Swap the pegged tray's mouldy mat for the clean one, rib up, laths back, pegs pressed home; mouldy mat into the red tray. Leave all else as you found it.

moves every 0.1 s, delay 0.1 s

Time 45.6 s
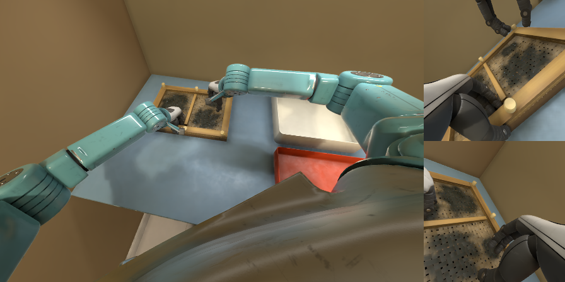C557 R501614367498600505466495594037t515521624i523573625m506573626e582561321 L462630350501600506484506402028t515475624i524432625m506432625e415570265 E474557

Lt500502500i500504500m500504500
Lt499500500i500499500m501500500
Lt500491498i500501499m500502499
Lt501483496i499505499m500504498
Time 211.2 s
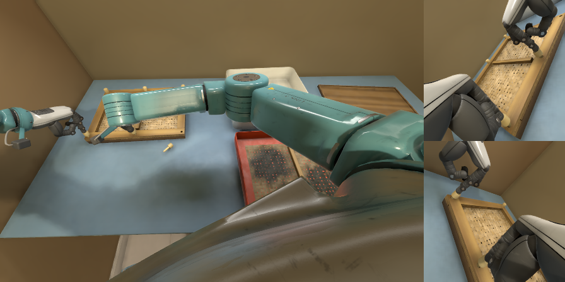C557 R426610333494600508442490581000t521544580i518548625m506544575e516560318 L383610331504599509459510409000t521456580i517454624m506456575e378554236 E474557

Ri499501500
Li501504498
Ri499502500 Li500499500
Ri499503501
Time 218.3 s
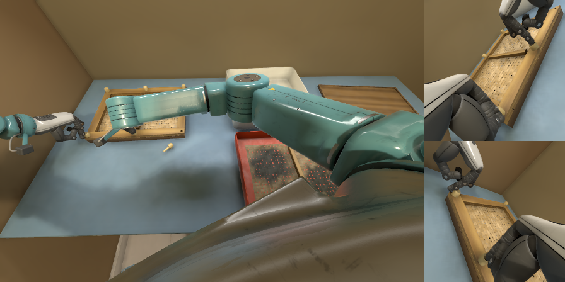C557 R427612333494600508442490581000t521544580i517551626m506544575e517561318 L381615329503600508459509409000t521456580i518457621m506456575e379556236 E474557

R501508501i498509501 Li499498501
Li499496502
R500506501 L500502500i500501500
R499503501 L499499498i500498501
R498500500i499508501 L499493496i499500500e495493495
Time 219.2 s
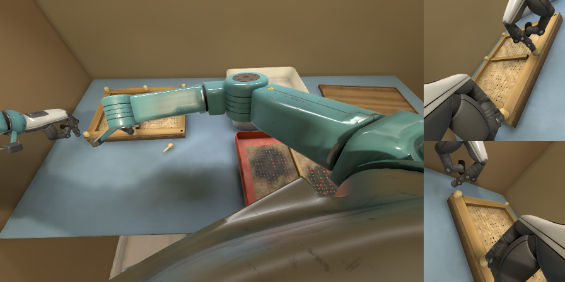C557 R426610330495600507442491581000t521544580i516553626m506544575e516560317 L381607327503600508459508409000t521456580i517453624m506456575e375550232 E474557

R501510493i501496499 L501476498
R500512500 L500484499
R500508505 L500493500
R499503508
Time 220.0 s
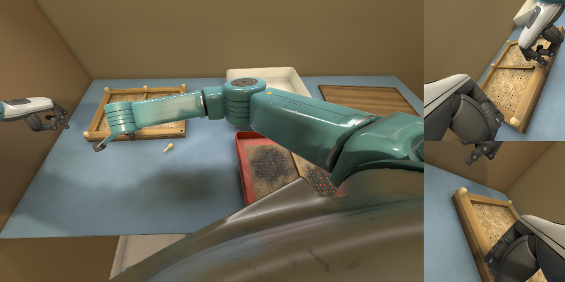C557 R426614332495600507441491581000t521544580i518545623m506544575e516562316 L381597326504600508459508409000t521456580i517454624m506456575e374547231 E474557

R500500509
R500500506i499504501
R501499499
R504496493
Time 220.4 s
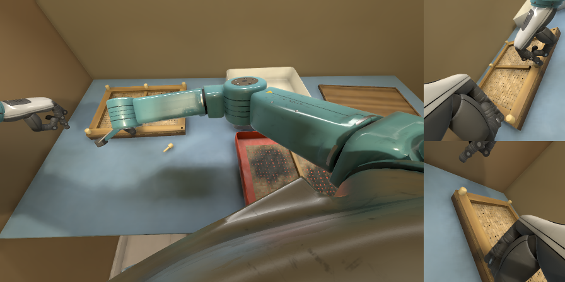C557 R426614334495600507442491581000t521544580i518545624m506544575e516562316 L381597326504600508459508409000t521456580i517454624m506456575e374547231 E474557

R508492488e507496506
R515487486i500502501
R524482486
R530478488
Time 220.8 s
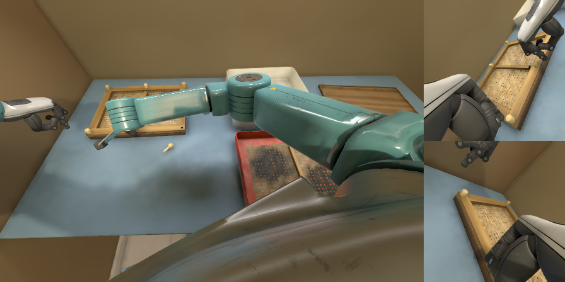C557 R431610329495600507442491581000t521544580i517547624m506544575e522560320 L381597326504600508459508409000t521456580i517454624m506456575e374547231 E474557

R530479490
R525483492
R517488494
R510493497
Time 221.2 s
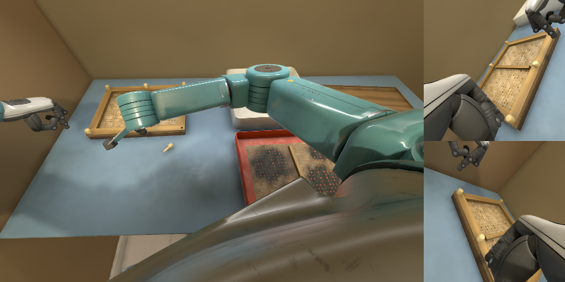C557 R442602325494600507442491581000t521544580i517548625m506544575e530558324 L381597326504600508459508409000t521456580i517454624m506456575e374547231 E474557

hold
R501500500
hold
hold
R500500500t500500501i500501500
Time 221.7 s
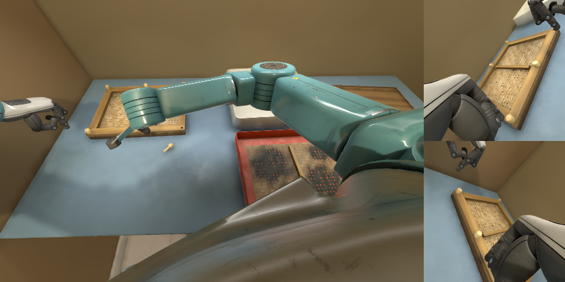C557 R444600324495600507442491581000t521544580i517548625m506544575e531558324 L381597326504600508459508409000t521456580i517454624m506456575e374547231 E474557

Rt499499513i498513503
Rt497485535i497534504
Rt495458542i498547501
Rt496447528i500543496
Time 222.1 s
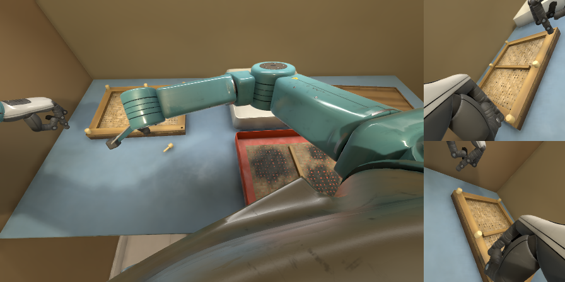C557 R444600324495600507442491581017t518530615i515580629m506544575e531558324 L381597326504600508459508409000t521456580i517454624m506456575e374547231 E474557

Rt498461509
Rt499481498
Rt499492498
hold
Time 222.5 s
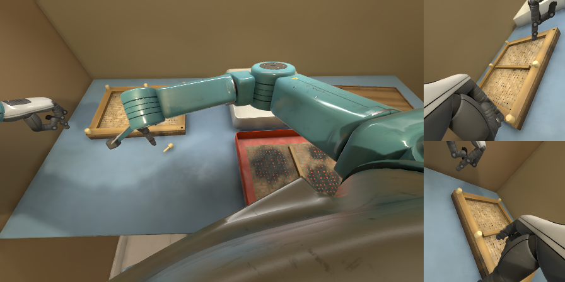C557 R444600324495600507442491581071t515488623i516605624m506544575e531558324 L381597326504600508459508409000t521456580i517454624m506456575e374547231 E474557

hold
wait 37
R502502500499499501500t500509501i499495501
R504504500499498502500t500515501i499490501
R506506500498497503500t500515499i500488501
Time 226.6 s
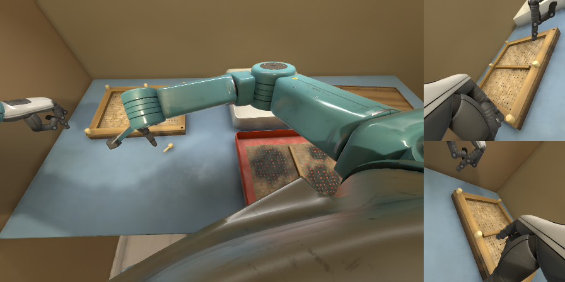C557 R445601324494600506441492580064t515493624i515600625m506544575e533559324 L381597326504600508459508409000t521456580i517454624m506456575e374547231 E474557

R506507500498496504500t500512494i500491499
R508509500497496505500t500511487i500491491e521504503
R510510500497495506500t501511485i500489485
R511511501496494507500t501509488i501490484
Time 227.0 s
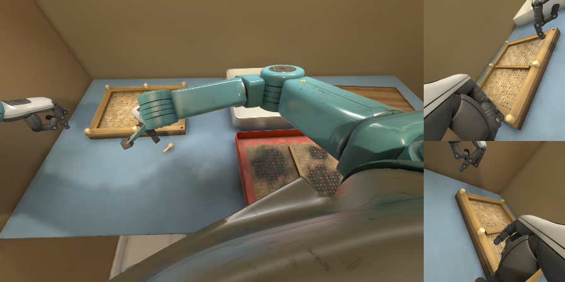C557 R447604324487599502437490577038t515511615i515585621m506544575e541561325 L381597326504600508459508409000t521456580i517454624m506456575e374547231 E474557

R512512500496494507500t501511494i501491490
R512512500496494507500i502491496
R511513500496494507500t500504499i501495498m500500498
R511512501496494506500t500498500i500498500m500500499
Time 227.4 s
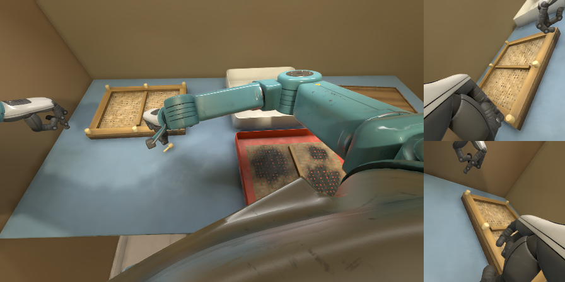C557 R452609324477597495431488572020t517522607i517572608m506544575e553565325 L381597326504600508459508409000t521456580i517454624m506456575e374547231 E474557

R511512501497494506500t501500500i500498500
R510512501497493507500t500501500m500500501
R510512501496494507500i500499500
R508511500497496505500t500507498i501493498m500500499
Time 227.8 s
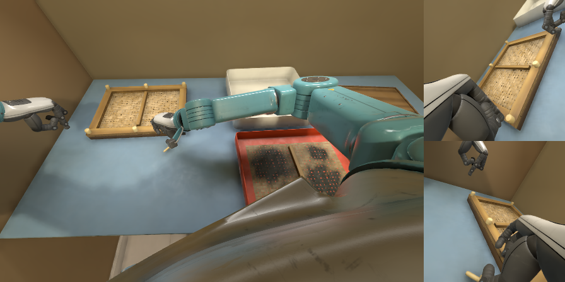C557 R457615324468594487426484565019t517523606i517570607m506544574e563567323 L381597326504600508459508409000t521456580i517454624m506456575e374547231 E474557

R505509500498498503500t500501500i500500501m500499500
R502508500499498501500i500501501m500500501
R501507500m500500501
R500505500
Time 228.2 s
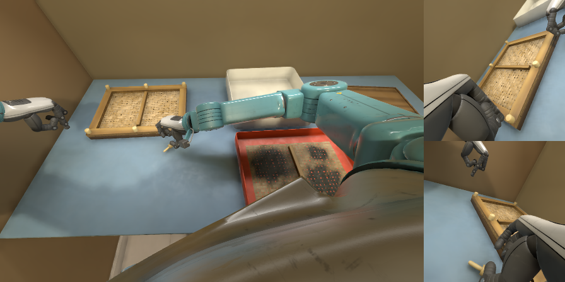C557 R458618324466593484424483563016t517525606i517569608m506543574e566568322 L381597326504600508459508409000t521456580i517454624m506456575e374547231 E474557

hold
R500500500
hold
R500501500
R500505500
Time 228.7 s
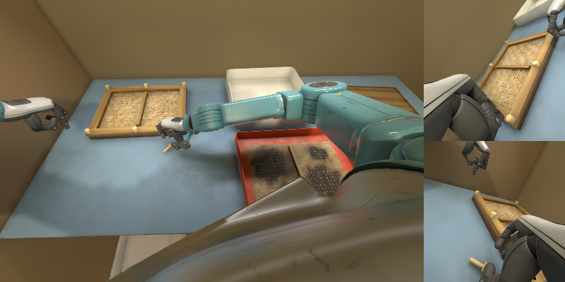C557 R458619324466593484424483563017t517524606i517569608m506543575e565569322 L381597326504600508459508409000t521456580i517454624m506456575e374547231 E474557

R500511499
R500513499
R500512500
R500510500
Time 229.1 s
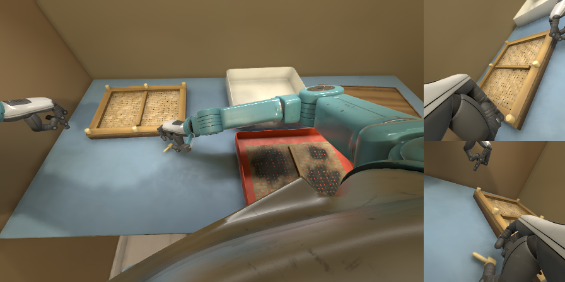C557 R458624324466593484424483563017t517524606i517569608m506543575e565571320 L381597326504600508459508409000t521456580i517454624m506456575e374547231 E474557

R500509500e499502499
R500506500e499500500
hold
hold
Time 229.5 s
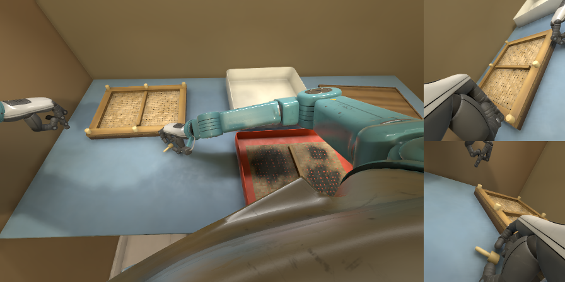C557 R458626324466593484424483563017t517524606i517569608m506543575e565572320 L381597326504600508459508409000t521456580i517454624m506456575e374547231 E474557

Rt500503500i500497500
Rt501505500i501495500
R500500501500500501500i501495500
Ri501495500
R501500500t500502500i500495500
Rt500502500i500495500
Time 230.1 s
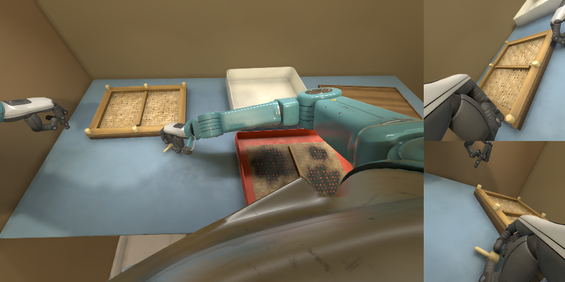C557 R458626324465592484425482563008t518529606i518562608m506543575e565572320 L381597326504600508459508409000t521456580i517454624m506456575e374548231 E474557

R500500500t500503500i500495500
R500499500t500503500i500495500
R500496500t500500499i500499500
R500491500t501503498i501496497m500500499
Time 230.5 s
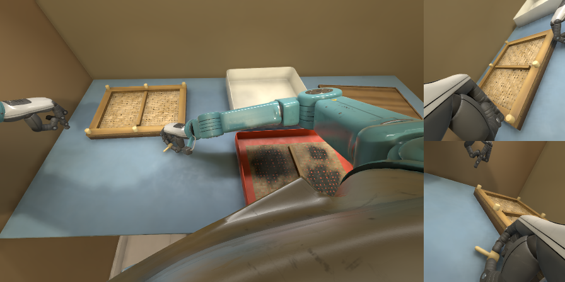C557 R458626324465592484425482563005t517531607i518558609m506543574e565572320 L381597326504600508459508409000t521456580i517454624m506456575e374548231 E474557

R500487500t501507496i502493495m500500497
R500484500t501510495i502490494
R500479500t500506497i501493496m500500497
R499474500t500503498i501495497m500500497
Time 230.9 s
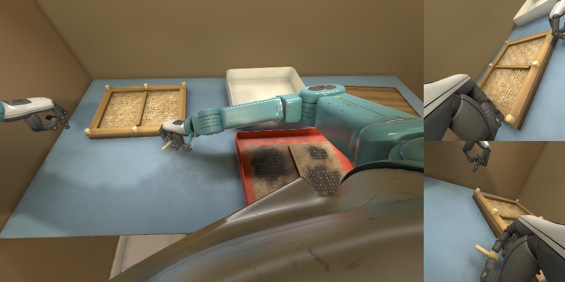C557 R458620324465592484425482563004t518532607i518559608m506543572e566569321 L381597326504600508459508409000t521456580i517454624m506456575e374548231 E474557

R499477500i501495497m500500497
R500484500m500500497
R501492500m500500497
hold
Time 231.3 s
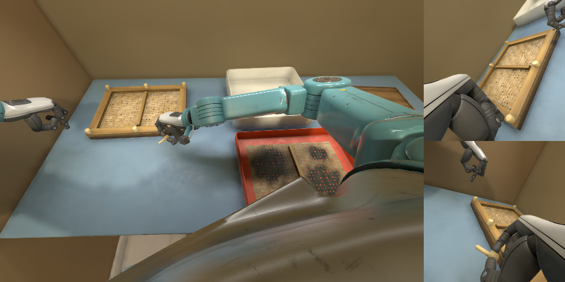C557 R458612324465592484425482563004t518532607i518559608m506544568e566565323 L381597326504600508459508409000t521456580i517454624m506456575e374548231 E474557

Rm500500497
hold
R499499500501500499500
R500498502504500496500m500501498
R501496503508500493500e492492505
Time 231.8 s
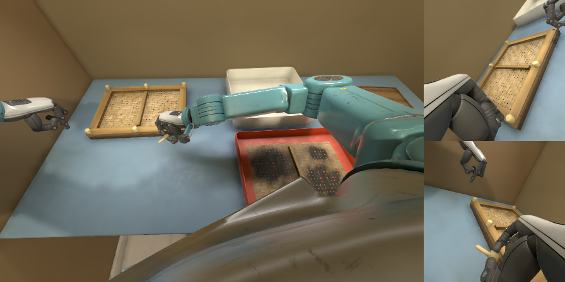C557 R458611324466593485424483563004t518532607i518559608m506544565e565565323 L381597326504600508459508409000t521456580i517454624m506456575e374548231 E474557

R503495504511500491500e489489506
R503495505513500489500
R503495506514500488500
R503495506514500488500
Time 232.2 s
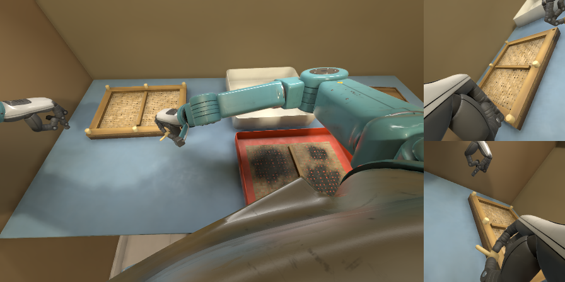C557 R460610327480598501422483560004t518532607i518559608m506545563e560561326 L381597326504600508459508409000t521456580i517454624m506456575e374548231 E474557

R503494506514500488500
R503494505514500488500
R503495506515500488500
R503496506514500488500e479490503
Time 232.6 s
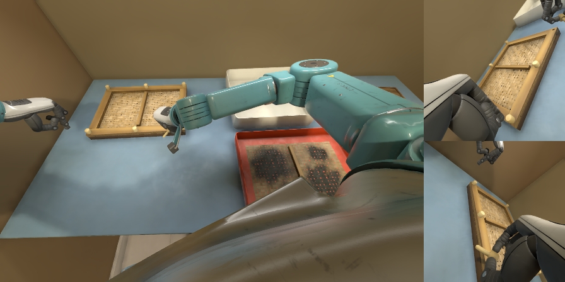C557 R462607330497597522419485557004t518532607i518559608m506545563e552558328 L381598326504600508459508409000t521456580i517454624m506456575e374548231 E474557

R503496506514500488500e479489503
R503495506514500488500
R503495506514500488500
R503496505514500488500
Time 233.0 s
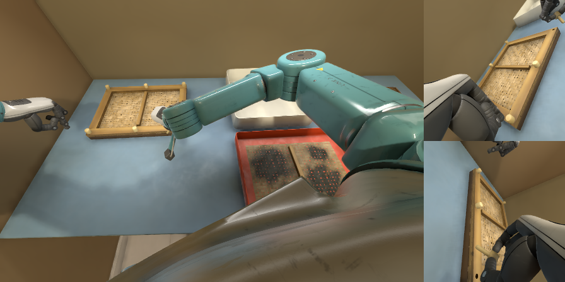C557 R464605333514590542417488554004t518532607i518559608m506545563e544553328 L381597326504600508459508409000t521456580i517454624m506456575e374547231 E474557

R503497505514500488500
R503497506514500488500
R503496506515500488500
R504497506514500488500
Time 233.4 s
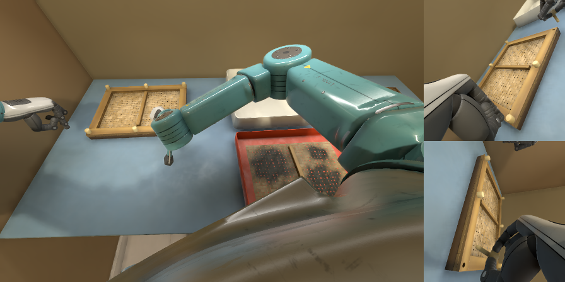C557 R466603336529575560415492551004t518532607i518559608m506545563e536552327 L381597326504600508459508409000t521456580i517454624m506456575e374547231 E474557

R504497507514501488500e482493497
R504497507514501488500
R503499506514500488500
R503503506514500489500
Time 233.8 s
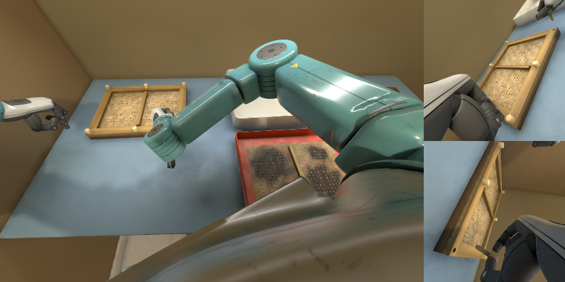C557 R468601340542552575414497551004t518532607i518559608m506545563e529550326 L381597326504600508459508409000t521456580i517454624m506456575e374547231 E474557

R503511506513500490500
R503519505510500491500
R502520503506500494500
R501516500
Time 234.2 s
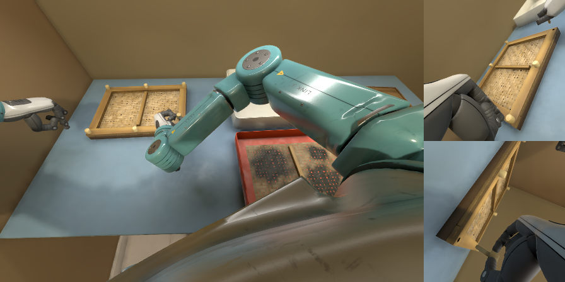C557 R469605343547535581414500550004t518532607i518559608m506545563e523554323 L381597326504600508459508409000t521456580i517454624m506456575e374547231 E474557

R501509500
hold
R500500500
Rt499502497
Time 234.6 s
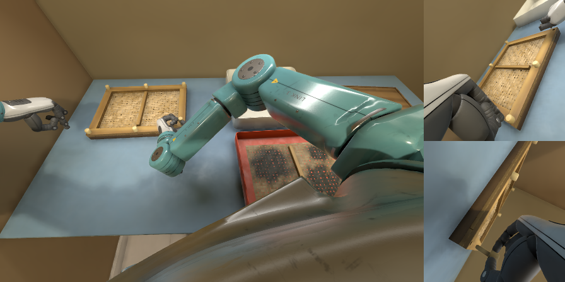C557 R470609343547534581414500550004t518532607i518559608m506545563e523556322 L381597326504600508459508409000t521456580i517454624m506456575e374547231 E474557

hold
hold
R499502499499500499500
R499503498498500498500
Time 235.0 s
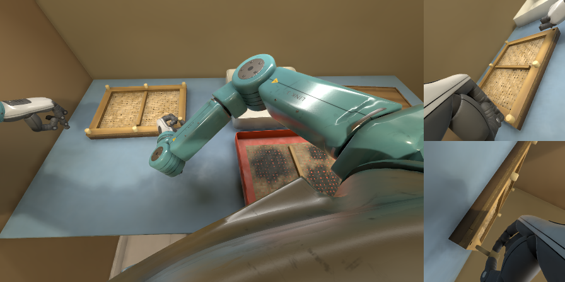C557 R470609343547534581414500550005t518532606i518559608m506545563e523556322 L381597326504600508459508409000t521456580i517454624m506456575e374547231 E474557

R499504498497500497500
R499503498498500497500e496497499
R499502499499500498500
hold
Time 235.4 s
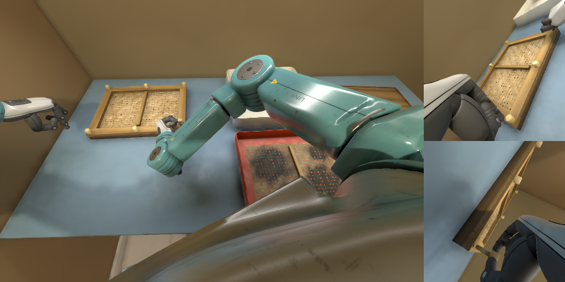C557 R469610342549535580414505550005t518532606i518559608m506545563e522555322 L381597326504600508459508409000t521456580i517454624m506456575e374547231 E474557

hold
R501501500
R502502500
R501504500
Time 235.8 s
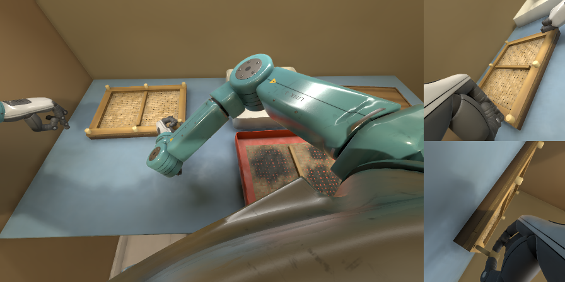C557 R469611342549535580414506550005t518532606i518559608m506545563e522555322 L381597326504600508459508409000t521456580i517454624m506456575e374548231 E474557

R500505500
R500505500
R500505500
R500504499
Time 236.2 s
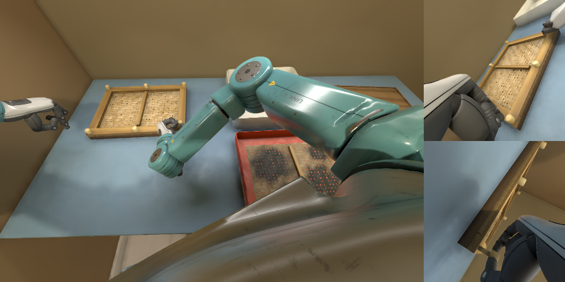C557 R470613342549535580414506550004t518532605i518559608m506545563e522557321 L381597326504600508459508409000t521456580i517454624m506456575e374548231 E474557

R500503499
R500503500t499502499
R500502500i501494497
Rt500503498i501493496
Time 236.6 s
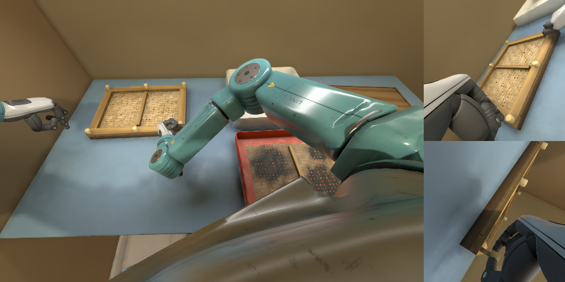C557 R469613342549535580414505550004t517533606i518559608m506545563e522557321 L381597326504600508459508409000t521456580i517454624m506456575e374548231 E474557

Rt500504498i501492496
Rt501506497i502490495
Rt500507496i502489494
Rt501508496
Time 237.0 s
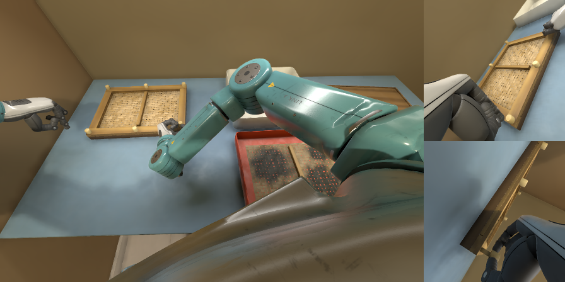C557 R469613342549535580414505550004t517533606i518559608m506545563e522557321 L381597326504600508459508409000t521456580i517454624m506456575e374548231 E474557

R500502499
R500503499
R500504499
hold
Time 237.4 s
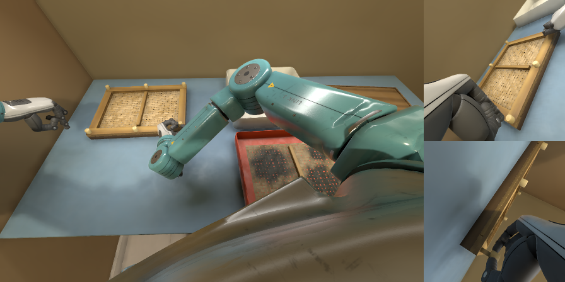C557 R469614341549535580414505550004t517533606i518559608m506545563e522558321 L381597326504600508459508409000t521456580i517454624m506456575e374548231 E474557

R500504500
R501505500
hold
hold
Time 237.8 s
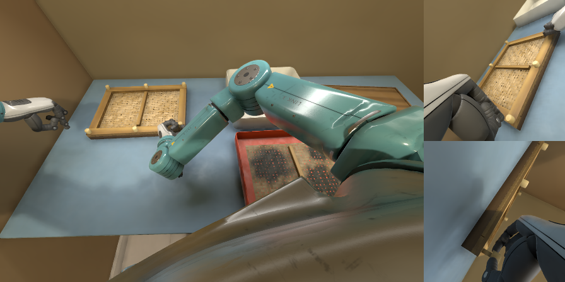C557 R469614341549535580414505550003t516533606i518559608m506545563e522558321 L381597326504600508459508409000t521456580i517454624m506456575e374548231 E474557

hold
R500500500
hold
hold
hold
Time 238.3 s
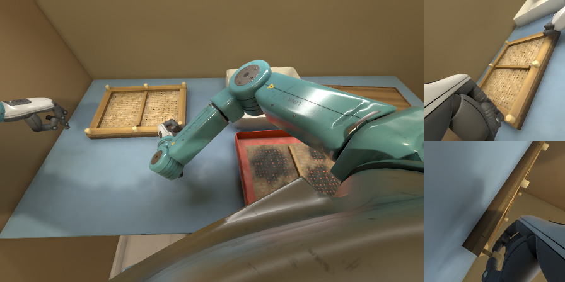C557 R469614341549535580414506550003t517533606i518559608m506545563e522558321 L381597326504600508459508409000t521456580i517454624m506456575e374548231 E474557

R500500500
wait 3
Rt501507497i502490494
Rt501503498i501495497
Rt500499500i500500501
Ri500501500
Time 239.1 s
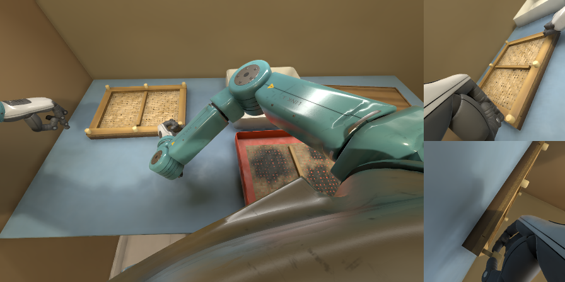C557 R469614341549535580414506550003t517533606i518559608m506545563e522558321 L381597326504600508459508409000t521456580i517454624m506456575e374547231 E474557

Rt500498500i500502500
Rt500497500i500502499
Rt500496500i500504500
Rt500492501i499509500m500499505
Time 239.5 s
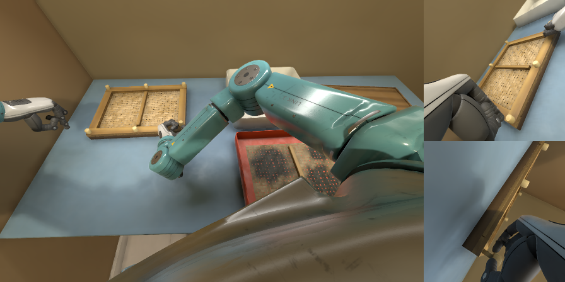C557 R469614341549535580414506550007t517530606i518561608m506545563e522558321 L381597326504600508459508409000t521456580i517454624m506456575e374548231 E474557

Rt499488502i498514500m500500506
Rt498487504i497516503m500500506
Rt498489504i498512504m500500506
Rm500499505
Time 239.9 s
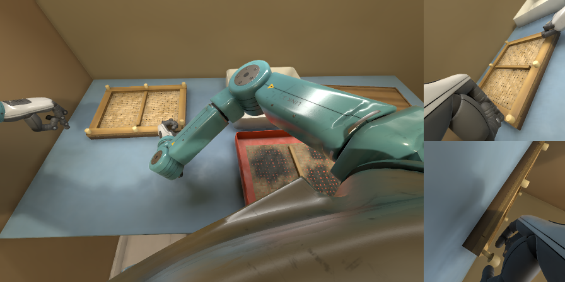C557 R469614341549535580414506550031t515515610i515579611m506544571e522558321 L381597326504600508459508409000t521456580i517454624m506456575e374548231 E474557

hold
Rt500499501
hold
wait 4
R499498498
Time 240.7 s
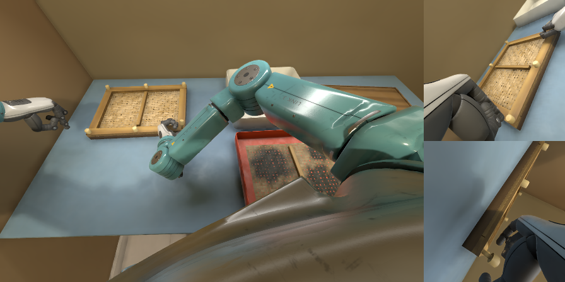C557 R469614341549535580414506550035t515512612i515581612m506543574e522558321 L381597326504600508459508409000t521456580i517454624m506456575e374548231 E474557

R497496494
R494492490
R492488487
R492487487
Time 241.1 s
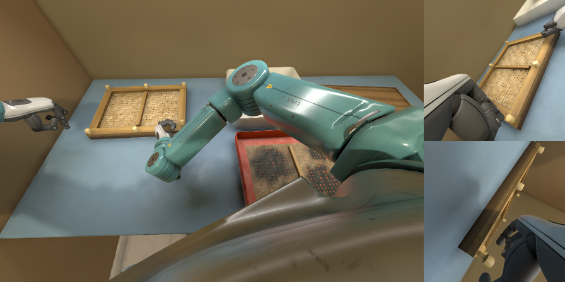C557 R467610337549535580414506550035t515512612i515581612m506543574e519557320 L381597326504600508459508409000t521456580i517454624m506456575e374548231 E474557

R493489489
R496494493
hold
R500500499
